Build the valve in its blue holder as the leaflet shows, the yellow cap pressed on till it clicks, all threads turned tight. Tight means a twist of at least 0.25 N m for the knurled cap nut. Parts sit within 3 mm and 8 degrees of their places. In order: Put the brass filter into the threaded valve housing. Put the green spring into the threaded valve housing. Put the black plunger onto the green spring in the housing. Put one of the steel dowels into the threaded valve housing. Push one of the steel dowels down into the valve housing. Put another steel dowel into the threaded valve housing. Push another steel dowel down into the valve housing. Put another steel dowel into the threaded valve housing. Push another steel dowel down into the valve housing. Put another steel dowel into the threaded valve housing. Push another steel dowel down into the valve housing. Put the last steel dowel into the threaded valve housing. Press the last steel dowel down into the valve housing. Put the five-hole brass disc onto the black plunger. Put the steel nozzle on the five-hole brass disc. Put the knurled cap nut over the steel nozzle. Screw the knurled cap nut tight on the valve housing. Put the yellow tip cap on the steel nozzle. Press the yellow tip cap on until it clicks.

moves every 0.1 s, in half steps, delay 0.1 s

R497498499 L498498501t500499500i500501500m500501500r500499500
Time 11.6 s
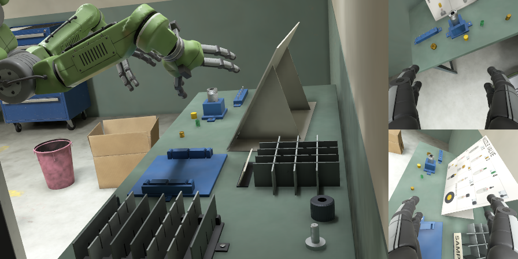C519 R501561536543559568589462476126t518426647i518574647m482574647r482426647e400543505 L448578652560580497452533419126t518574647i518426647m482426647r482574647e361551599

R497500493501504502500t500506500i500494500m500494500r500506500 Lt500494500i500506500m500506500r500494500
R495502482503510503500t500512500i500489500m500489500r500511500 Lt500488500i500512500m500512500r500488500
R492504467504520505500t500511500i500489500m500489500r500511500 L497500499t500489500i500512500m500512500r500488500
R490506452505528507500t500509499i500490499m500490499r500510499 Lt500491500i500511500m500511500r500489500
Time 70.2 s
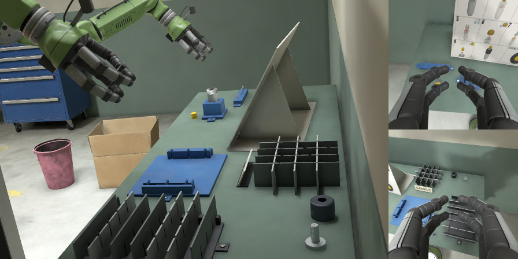C519 R464541453571571498498499400017t518484646i518517646m482517646r482483646e365534495 L501566650566574487482499402017t518517647i518484647m482484647r482516647e394536620

R497480499 L493486520
R497492499
hold
hold
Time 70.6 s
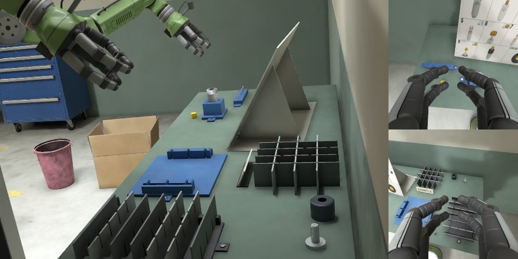C519 R464537453571571499498500400017t518484646i518517646m482517646r482483646e366531494 L500564654565575487482500402018t518517647i518483646m482483647r482517647e395534622

hold
hold
R497500499
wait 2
R497500499
R497506499e502498499 L497506499e502514499
R497518499e502518499 L497518499e500526500
R497530499e504538499 L498528501e500534500
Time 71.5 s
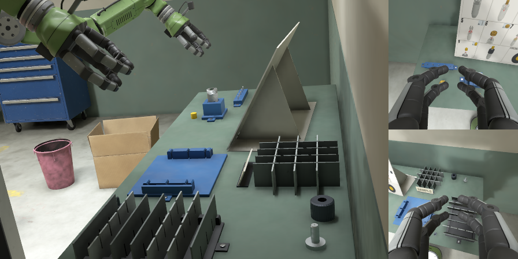C519 R464538453571571499499500400017t518484646i518517646m482517646r482483646e366532494 L500564654565575488482500402018t518517647i518483646m482483647r482517647e395535622

R498540501e504548499 L498540501e502544499
R498548501e502552499 L500548500e500552500
R498558501e498554501 L499558498e499554498
R497554499e498550501 L497554499e499550498
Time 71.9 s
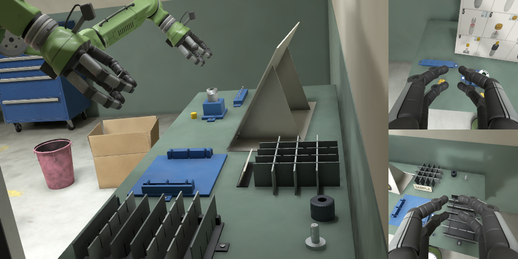C519 R464547453571571499498500400017t518484646i518517646m482517646r482483646e366541494 L500573654565575488482500402018t518517647i518483646m482483647r482517647e395545622

R497548499e500546500 L496546500e499546498
R497544499e500544500 L496544500e499546498
R496542500e502544499 L498540501e500544500
R498542501e502544499 L498542501e500544500
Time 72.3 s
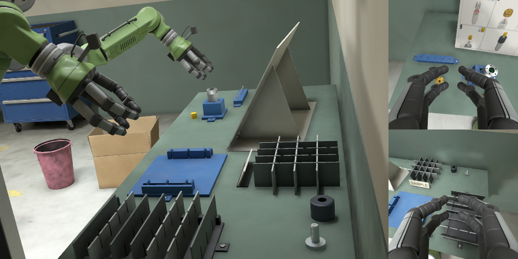C519 R464559453571571499498500400017t518484646i518517646m482517646r482483646e366552494 L500585654565575487482500402018t518517647i518483646m482483647r482517647e394556622

R498540501e502542499 L498542501e500544500
R497542499e502542499 L497542499e500544500
R497540499e502542499 L497538499e500542500
R498532501e504538499 L497532499e502540499
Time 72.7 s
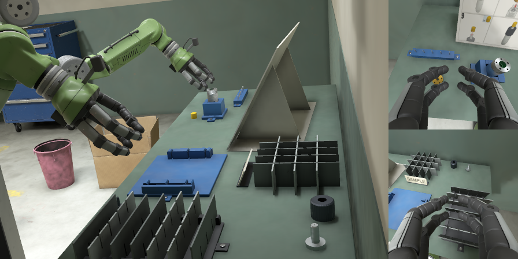C519 R464569453571571499498500400017t518484646i518517646m482517646r482483646e366562494 L500595654565575488482500402018t518517647i518483646m482483647r482517647e395565622

R498520501e505528496 L500520500e503530501
hold
hold
hold
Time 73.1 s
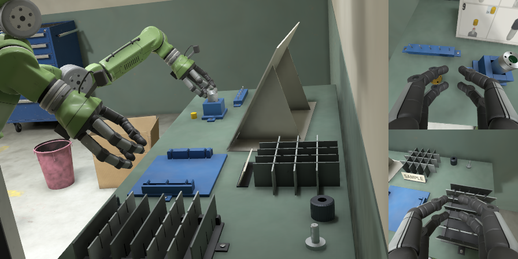C519 R464573453571571499498500400017t518484646i518517646m482517646r482483646e366568494 L500600654566575488482500402018t518517647i518483646m482483647r482517647e395571622

hold
L497500499
L496496500
L490480502500502500500
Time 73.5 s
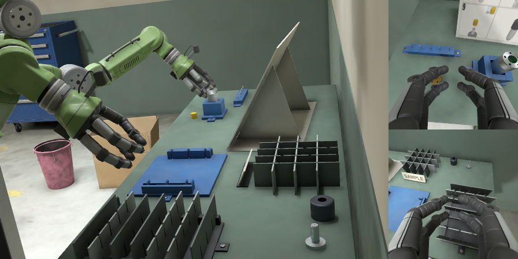C519 R464573453571571499498500400017t518484646i518517646m482517646r482483646e366568494 L500600654565575487482500402018t518517647i518483646m482483647r482517647e395571622

R497500499 L480460503500506500500
L471438507500512500500
L462420508499514498500
L459408509499516498500e503472518
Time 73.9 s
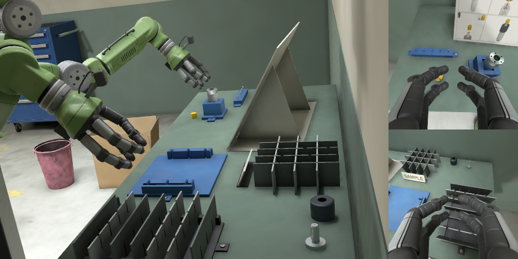C519 R464574453571571499498500400017t518484646i518517646m482517646r482483646e366568494 L495589655565574484476500403018t518517647i518483646m482483647r482517647e394568623

L457406506500516500500e509474524
L455406496500518500500e509474522
L456414480498518501500e506478517
Re502500499 L460432451498518501500e503494501
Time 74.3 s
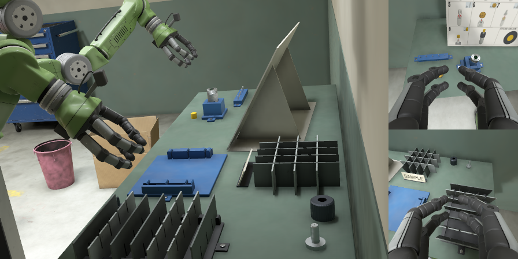C519 R464573453571571499498500400017t518484646i518517646m482517646r482483646e366568494 L486569654563574476464500407018t518517647i518483646m482483647r482517647e395563627

L464456422501516502500
L470478404501516502500
L477492395498518501500
L479498395498518501500
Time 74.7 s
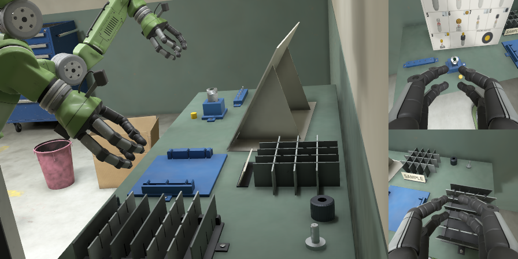C519 R464573453571571499498500400017t518484646i518517646m482517646r482483646e366568494 L478561637560574469454500411018t518517647i518483646m482483647r482517647e392562623

L480500396498518501500
L480502396498518501500
L480500396498518501500
L480500396497518499500
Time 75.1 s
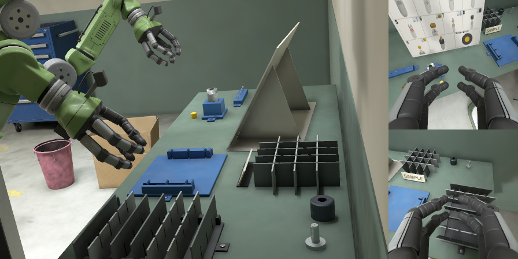C519 R464574453571571499498500400017t518484646i518517646m482517646r482483646e366568494 L474561615555574462443500418018t518517647i518483646m482483647r482517647e386564615

L480500396497518499500
L480500396498518501500
L480498396498518501500
L478500397498518501500
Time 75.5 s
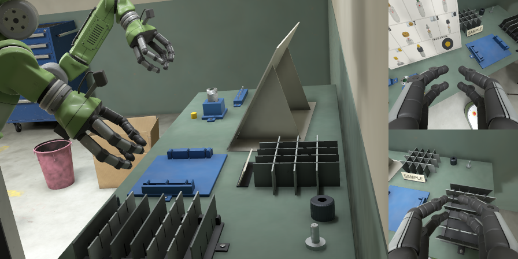C519 R464574453571571499498500400017t518484646i518517646m482517646r482483646e366568494 L470561592550574455433500426018t518517647i518483646m482483647r482517647e382566609

L478500399498518501500
L478500399497518499500
L478500399497516499500
L478500399498516501500
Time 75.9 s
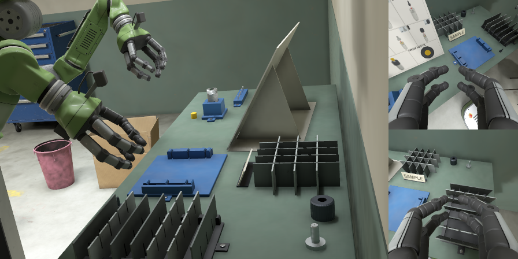C519 R464574453571571499498500400017t518484646i518517646m482517646r482483646e366568494 L465562569544573448424500435018t518517647i518483646m482483647r482517647e380567606

L499500503500500500500
hold
hold
hold
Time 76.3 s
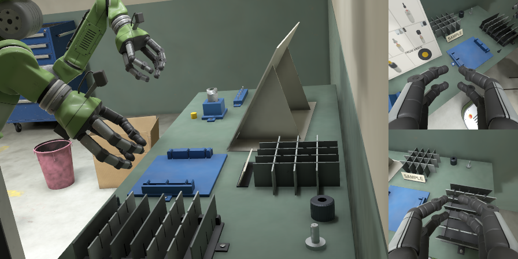C519 R464574453571571499498500400017t518484646i518517646m482517646r482483646e366568494 L465561569544573449424500435018t518517647i518483646m482483647r482517647e381567605

hold
L494506483498502501500
L489514461498506501500
L499498503500500500500
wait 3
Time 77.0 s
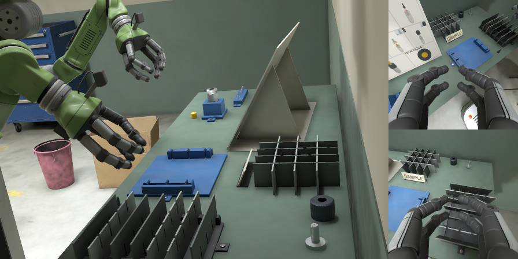C519 R464574453571571499498500400017t518484646i518517646m482517646r482483646e366568494 L465561568544573448424500435018t518517647i518483646m482483647r482517647e381567605

hold
L516500492500502500500e523502498
L537500479500504500500
L554502462500508500500
L558506445499510498500
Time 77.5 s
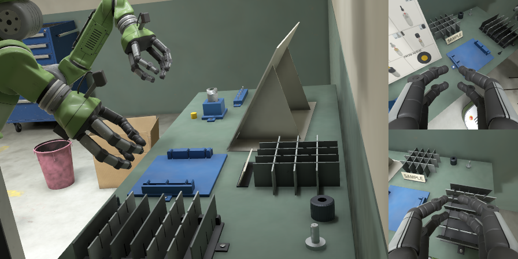C519 R464573453571571499498500400017t518484646i518517646m482517646r482483646e367568494 L470562565543573447422500437018t518517647i518483646m482483647r482517647e385567604

L538516426499512498500
L504524411499512498500
L477528406497512499500
L463530409497512499500
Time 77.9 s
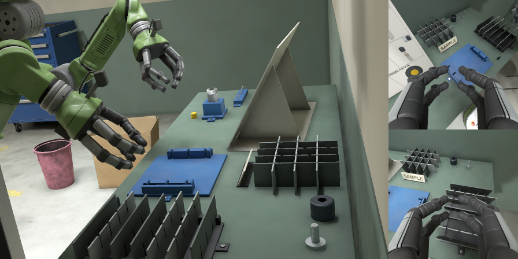C519 R464574453571571499498500400017t518484646i518517646m482517646r482483646e367568494 L476566548538573444417500444018t518517647i518483646m482483647r482517647e394567600

L459534411499512498500
L459534411499512498500
L461534410497512499500
L462532412497512499500
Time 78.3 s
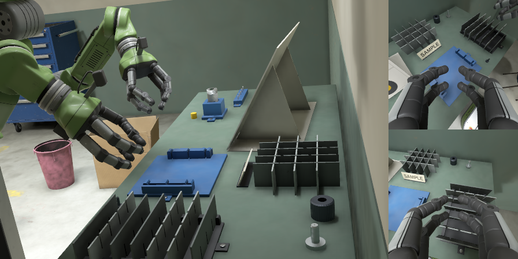C519 R464574453571571499498500400017t518484646i518517646m482517646r482483646e366568494 L467573527533573440412500452018t518517647i518483646m482483647r482517647e391571595

L460534413497512499500
L460534413498512501500
L459532411500512500500
L459530411499512498500
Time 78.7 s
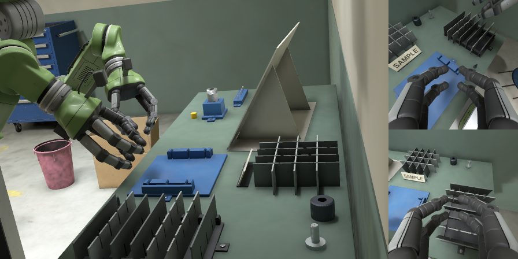C519 R464574453571571499498500400017t518484646i518517646m482517646r482483646e367568494 L459581507528573437408500460018t518517647i518483646m482483647r482517647e389574590

L460532413497512499500
L461534414498512501500
L464534417498512501500
L468536427497512499500
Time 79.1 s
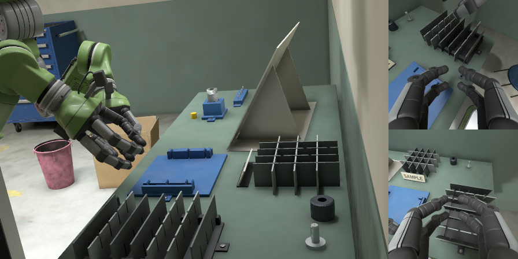C519 R464574453571571499498500400017t518484646i518517646m482517646r482483646e367568494 L450589487522573435405500468018t518517647i518483646m482483647r482517647e390575583

L478538455497508499500
L490534480498506501500
L496520495
Le505532496
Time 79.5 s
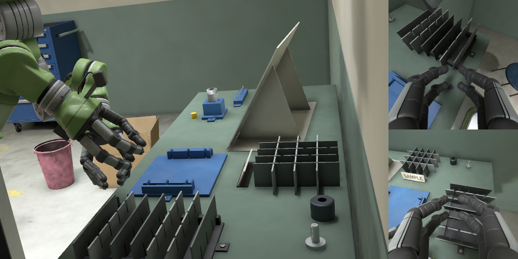C519 R464574452571571499498500400017t518484646i518517646m482517646r482483646e366568494 L446597478518572433403500474018t518517647i518483646m482483647r482517647e390576578

hold
hold
hold
hold
hold
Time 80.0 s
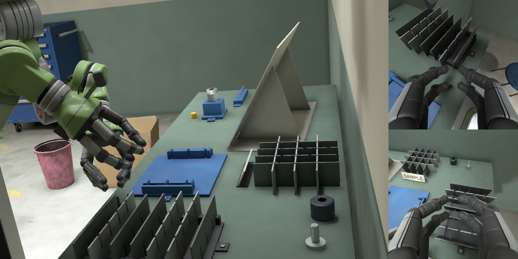C519 R464574452571571499498500400017t518484646i518517646m482517646r482483646e366568494 L446597478518572433403500474018t518517647i518483646m482483647r482517647e390578578

L500498506
hold
L500498504
hold
hold
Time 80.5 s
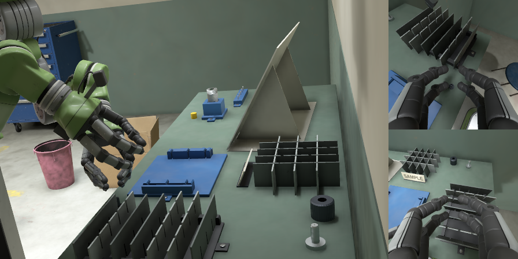C519 R464574452571571499498500400017t518484646i518517646m482517646r482483646e367568494 L446597479518572433403500474018t518517647i518483646m482483647r482517647e390578578

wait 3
L503516501499500498500
L506534498
L504538499
L501528502
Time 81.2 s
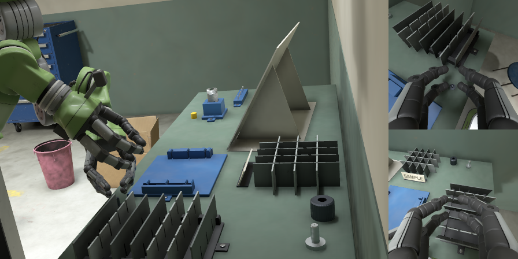C519 R464574452571571499498500400017t518484646i518517646m482517646r482483646e367568494 L447602478518572433403500474018t518517647i518483646m482483647r482517647e390579579

L499516503
hold
hold
hold
Lt500495500i500504500m500505500r500495500
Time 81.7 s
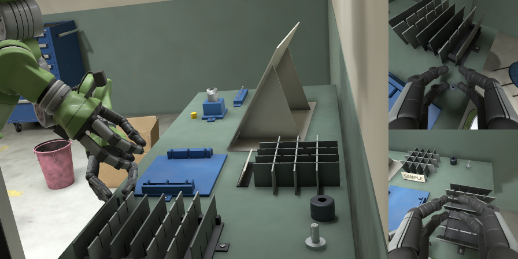C519 R464574452571571499498500400017t518484646i518517646m482517646r482483646e366568494 L447605478518572433403500474018t518517647i518483646m482483647r482517647e390580579

hold
Lt500495500i500504500m500505500r500495500
Lt500495500i500505500m500505500r500495500
Lt500495500m500505500r500495500
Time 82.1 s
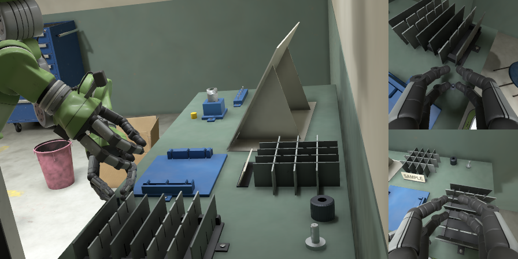C519 R464574452571571499498500400017t518484646i518517646m482517646r482483646e367568494 L447605478518572433403500474009t518512647i518487646m482488647r482512647e390580579

Lt500495500i500505500m500505500r500495500
Lt500495500i500505500m500501500r500499500
Li500505500
L499490503t500499500i500503500m500502499r500497499
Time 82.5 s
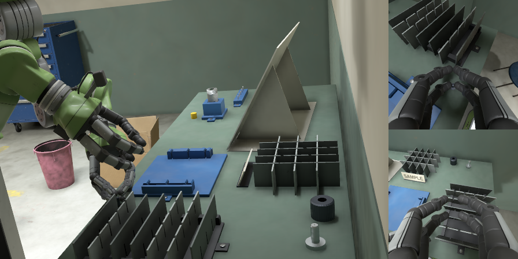C519 R464574452571571499498500400017t518484646i518517646m482517646r482483646e367568494 L447605478518572433403500474000t518506647i518492647m482490647r482510648e390580579

L499474503t500497498i500505497m500508497r500492497
L499450503500498500500
L500428504500492500500
L505418519500488500500i500504498
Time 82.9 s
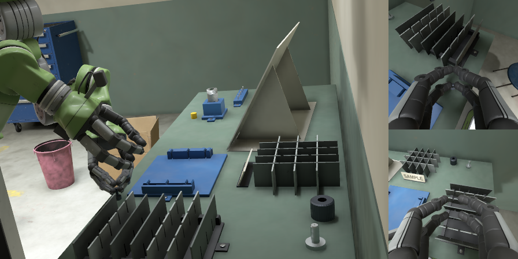C519 R464574452571571499498500400017t518484646i518517646m482517646r482483646e367568494 L447598478519572433404500472000t518505646i518493646m482491647r482509647e390579578

L515420546500486500500
L523438571500484500500
L529464587500484500500
L535484596500486500500
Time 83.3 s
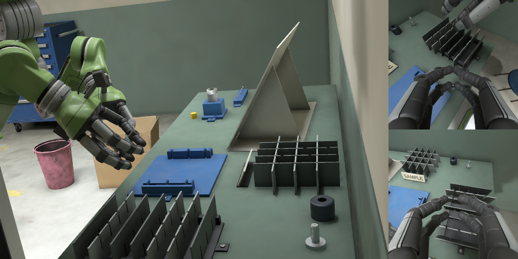C519 R464574452571571499498500400017t518484646i518517646m482517646r482483646e366568494 L452583489527571435408500462000t518505646i518493646m482491647r482509647e390574580

L536494600500486500500
L535496598500484500500
L535496598502484499500
L535496598503484501500
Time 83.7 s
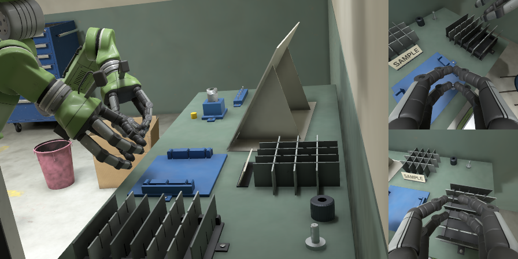C519 R464574453571571499498500400017t518484646i518517646m482517646r482483646e367568494 L460581510534571439412500452000t518505646i518493646m482491647r482509647e388576590

L534498600501484502500
L534496599500484500500
L535496598502484499500t500498499i500503499
L535496598502486499500
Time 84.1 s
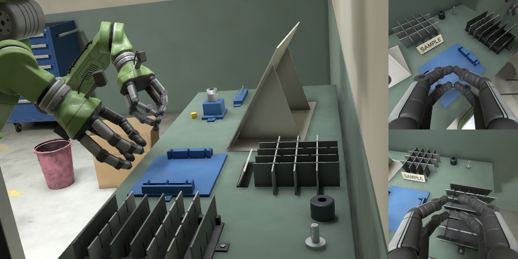C519 R464574453571571499498500400017t518484646i518517646m482517646r482483646e367568494 L468580532541572443419500442000t518505646i518493646m482491647r482509647e385576597

L535498596500486500500
L535496596500484500500
L535494596502484499500
L534494599502484499500
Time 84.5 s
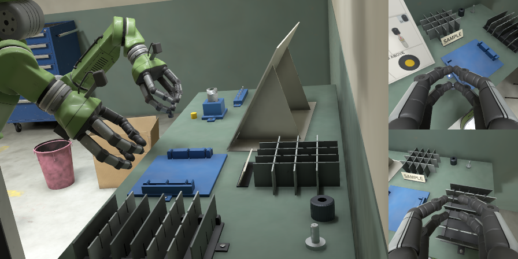C519 R464574453571571499498500400017t518484646i518517646m482517646r482483646e367568494 L477580553547572448426500433000t518506646i518492646m482491647r482509647e384575602

L533496597500484500500
L535496596500484500500
L535494598502484499500
L533496597502484499500
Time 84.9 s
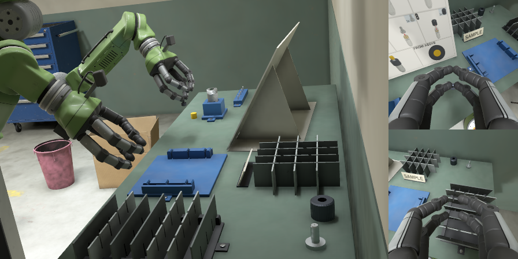C519 R464574453571571499498500400017t518484646i518517646m482517646r482483646e367568494 L485579575552572454434500425000t518506646i518492646m482491647r482509647e386574605

L533496597500484500500t500497499i500504498
L535494596500484500500
L535494596502484499500
L533496597502484499500t500498499
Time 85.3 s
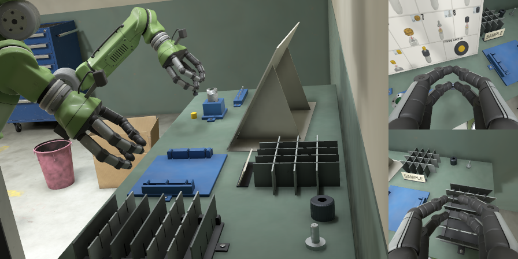C519 R464574453571571499498500400017t518484646i518517646m482517646r482483646e367568494 L494578596557572460443499418000t518505646i518493646m482491647r482509647e391572610

L533496597502484499500
L533496592502484499500
L531498587502484499500i500503499
L525506572500488500500
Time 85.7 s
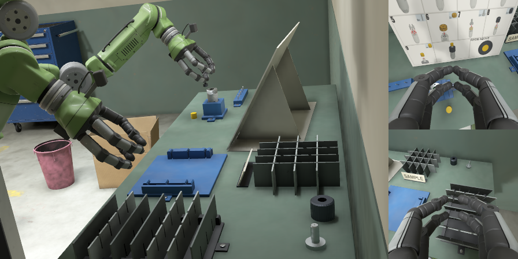C519 R464574453571571499498500400017t518484646i518517646m482517646r482483646e367568494 L502577617561572467453500412000t518506646i518493646m482491647r482509647e398569616

L515516546499492498500
L506516521
L500506506
hold
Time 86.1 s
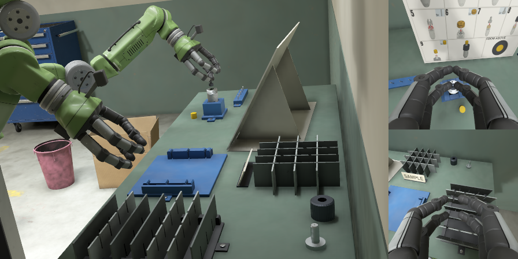C519 R464574453571571499498500400017t518484646i518517646m482517646r482483646e366568494 L505580626563572470457499410000t518505646i518492646m482491647r482509647e401568619

hold
L497500499t500497499i500504499
hold
L497500497
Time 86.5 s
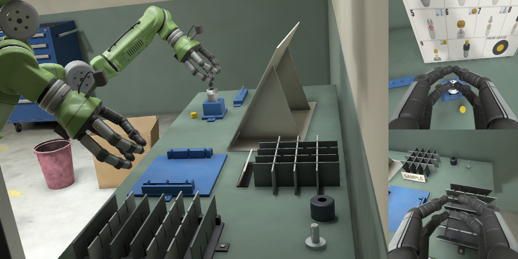C519 R464574453571571499498500400017t518484646i518517646m482517646r482483646e366568494 L505581626563572470457500410000t518505646i518492646m482491647r482509647e401569619

Li500504498
hold
L497498499
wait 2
Lt500498498
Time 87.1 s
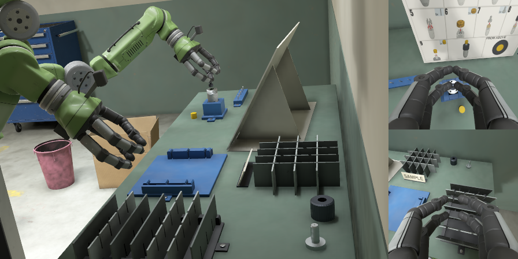C519 R464574453571571499498500400017t518484646i518517646m482517646r482483646e367568494 L505581626563572470457500410000t518506646i518493646m482491647r482509647e401569619

hold
Lt500498499
hold
hold
Li500503499
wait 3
L500498500
L500500500
hold
hold
L498498501
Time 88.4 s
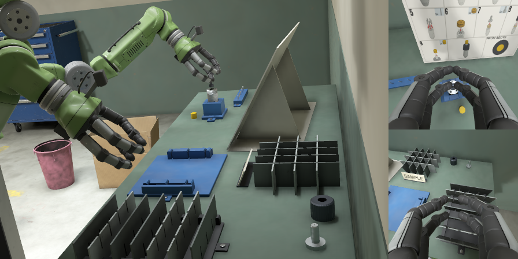C519 R464574453571571499498500400017t518484646i518517646m482517646r482483646e367568494 L505581626563572470457500410000t518506646i518493646m482491647r482509647e401569619

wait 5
L497500499
L497502499
L498502501t500497499i500504498
L498502501
L497504499
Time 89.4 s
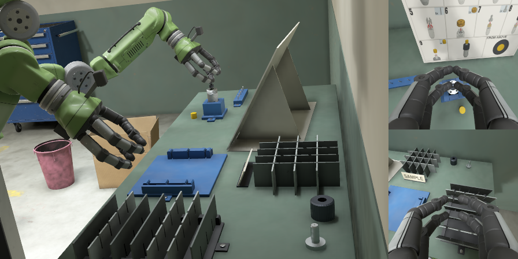C519 R464574453571571499498500400017t518484646i518517646m482517646r482483646e366568494 L505581626563572470457500410000t518506646i518493646m482491647r482509647e401569619

L497504499t500498499i500503499
L498504501
L498502501
hold
